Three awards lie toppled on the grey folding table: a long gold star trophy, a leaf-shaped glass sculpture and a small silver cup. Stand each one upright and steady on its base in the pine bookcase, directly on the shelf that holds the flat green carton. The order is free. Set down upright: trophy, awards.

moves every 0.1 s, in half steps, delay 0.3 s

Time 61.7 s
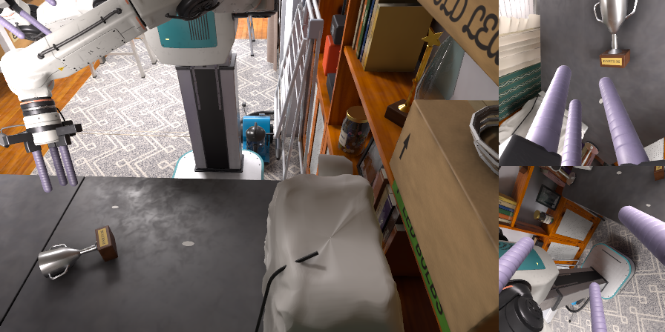C545 R364582466575560474463505407116e300611554 L389638373513583446458554573043e466558451

hold
hold
hold
hold
hold
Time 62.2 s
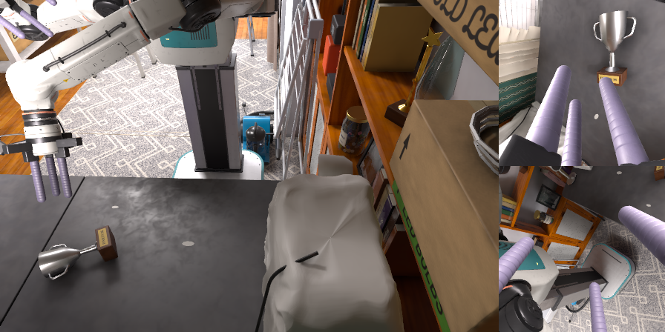C545 R364582466575560474463505407116e300611554 L386642370506583444453552571043e467563448

L506498502
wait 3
R503504503 L503504503
R503514503e496502499 L503514503e489522503
R503528503e496516499 L503528503e491536503
R501540503e497530497 L502540501e491548503
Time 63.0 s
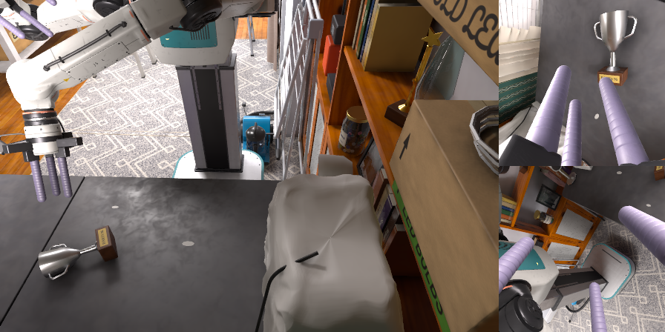C545 R364582466575560474463505407116e300611554 L386642370506583444453552571043e468563448

R502548501e499538497 L502548501e489554501
R502548501e499538497 L503548503e491552501
R503544503e499536497 L503544503e491550501
R503540505e497532495 L503538503e491546503
R503540503e497532495 L503540503e491548503
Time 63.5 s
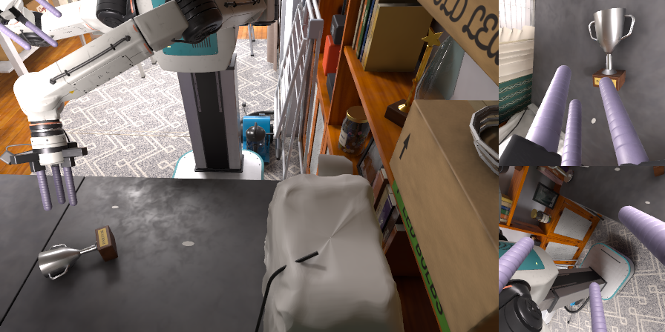C545 R364591466575560474463505407116e301619555 L386651370506583444453552571043e467571448

R503540503e497532495 L503540503e491548501
R504540501e497530495 L501538503e491546501
R502536501e497528495 L503536503e491544503
R501536503e496530494 L503536503e491544503
R503540503e497534495 L504540501e491548501
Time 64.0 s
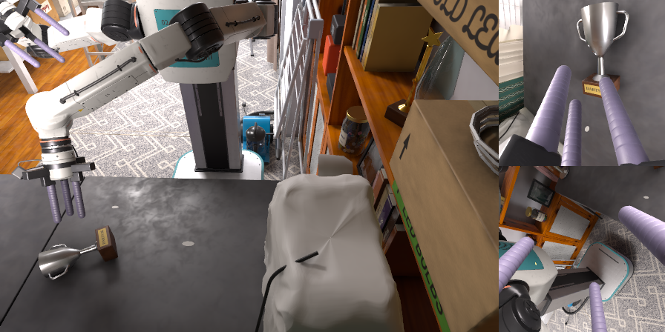C545 R364602466575560474463505407116e301630555 L386663370506583444453552571043e467582448

R503538503e497530495 L502536501e491546501
R501526503e494524492 L501526503e492538504
R501512503e493510489 L503512503e492526504
hold
hold
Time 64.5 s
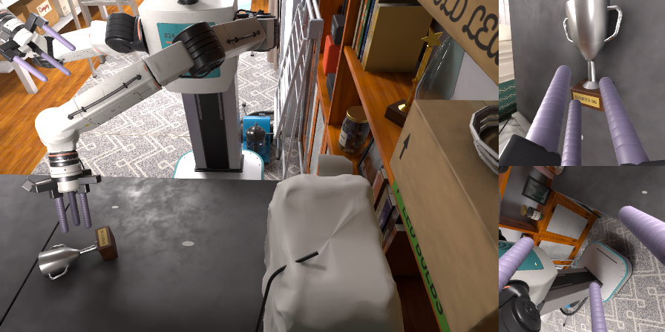C545 R364613466575560474463505407116e301641555 L386673370506583444453552571043e467593448

hold
hold
L502514494
L504528487
L506542477
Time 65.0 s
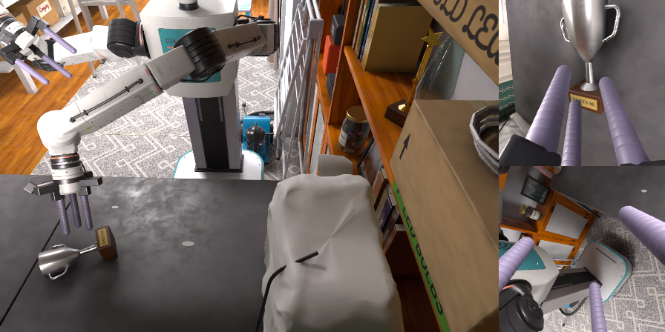C545 R364614466575560474463505407116e300643554 L386674370506583444453552571043e468595449

L505548470
L505546472
L506538477
L506532483
L504526487
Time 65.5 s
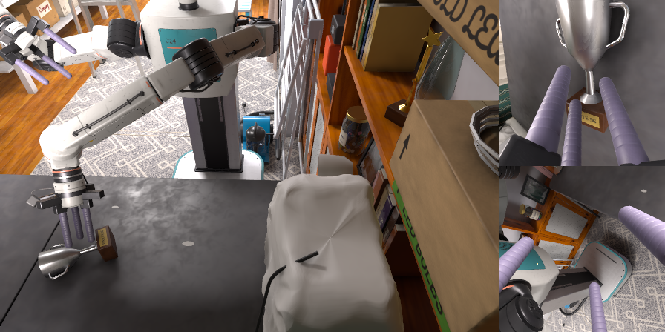C545 R364614466575560473463505407116e300643554 L387683364507583444453552571043e465603448

L505518491
L503512497498500499484
L503508503
L505506510
hold
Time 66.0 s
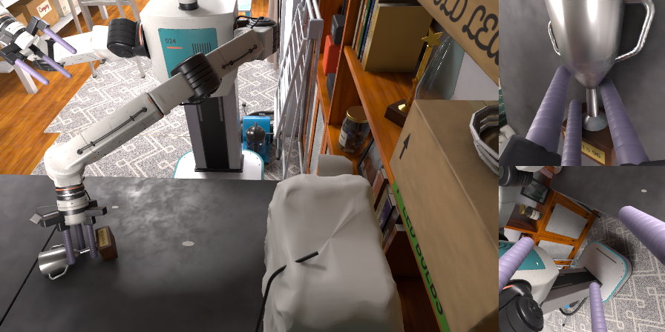C545 R364614466575560473463505407116e300643554 L387691359506583444453552571043e463612448

hold
L503502503
L503502503500500500490
L503502503500500500490
L503500503500500500490
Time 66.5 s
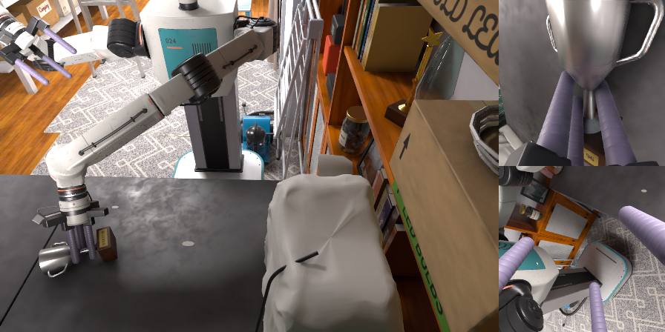C545 R364614466575560474463505407116e300643554 L387692360507582444453552571029e463612448

L503494503
L503484503
L506462502
L508444502497498501500
L517426506494494500500
L531418508490488499500
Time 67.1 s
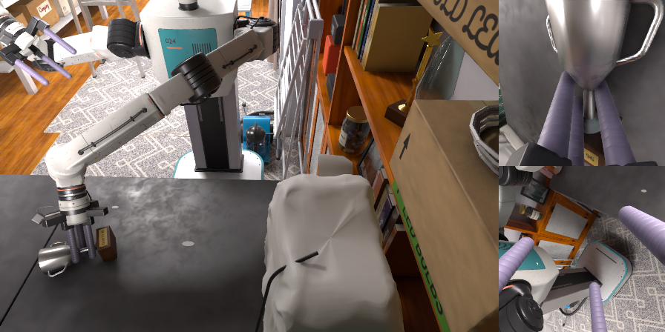C545 R364614466575560474463505407116e300643554 L387691360507582444453552571028e463611448

L548424509486482498500
L558436510482476496500
L564448510481474494500
L563456512481476494500
L559462513480478496500
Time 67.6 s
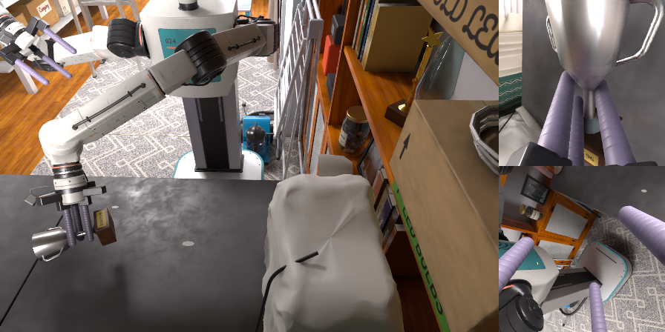C545 R364614466575560474463505407116e300643554 L393672361512578438448558563028e469595448

L553466511482480496500
L541474509489484496500
L529482507492488498500
L516492507
hold
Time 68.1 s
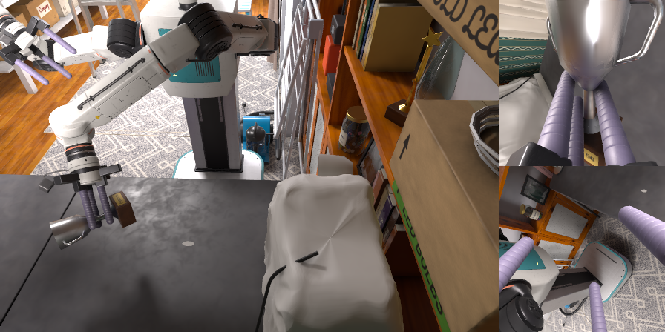C545 R364614466575560474463505407116e300643554 L409660363529565430439569539028e472582451

hold
hold
hold
hold
L501500503
hold
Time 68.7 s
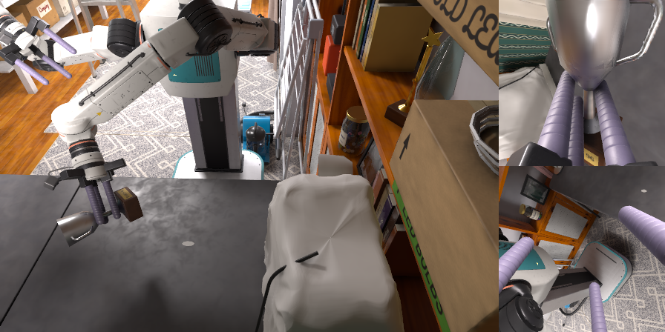C545 R364614466575560474463505407116e300643554 L413658364533563429438571534028e472580453

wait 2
L522486509492494499500
L546472515484486497500
L564460523480480496500e508476509
L575452529477474494500e509472511
L582450531475472494500
L586452534475472494500
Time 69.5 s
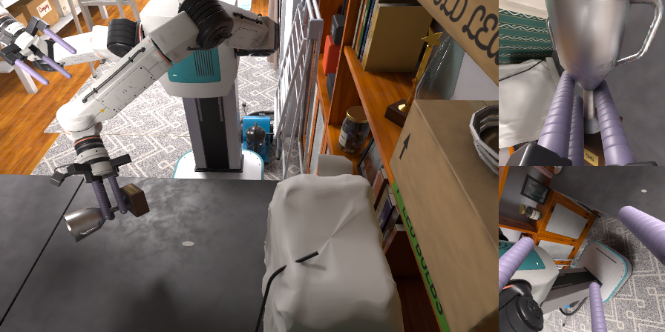C545 R364614466575560474463505407116e300643554 L419654366539556427437574524028e473576454

L588452539475472494500
L591450542473472493500
L593450543473472493500
L595450546473474491500
L595450550473474491500
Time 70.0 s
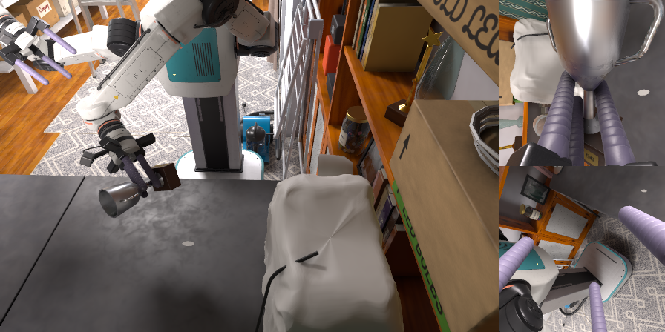C545 R364614466575560474463505407116e300643554 L442640375559536428439579490028e477565460

L595452552473474493500
L595456552475474494500
L596458554475474494500
L595458556473476493500
L593458556475478494500
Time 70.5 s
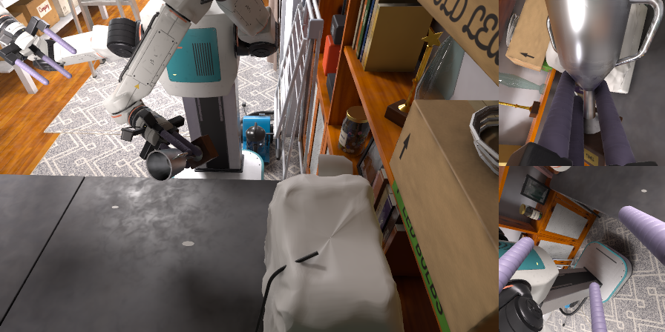C545 R364614466575560474463505407116e300642554 L467627388577515438450575457028e479554469

L593462558475478494500
L595464558474478496500e505478531
L595466558474478496500
L596468561476478496500
L596470561477478494500
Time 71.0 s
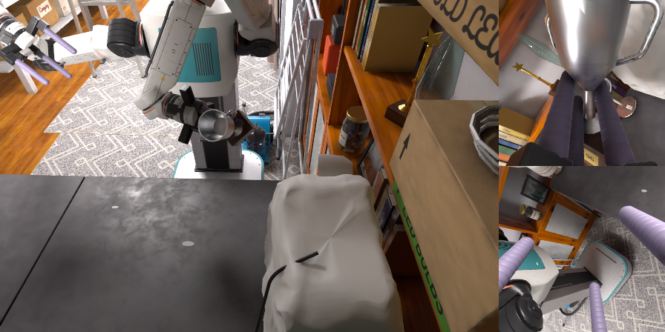C545 R364614466575560474463505407116e300642554 L493616402588497453466564431028e483545478

L596472561475480494500
L594474560474480496500
L594476560475480498500
L594478560475482498500e522486522
L597482559476482496500e520488521
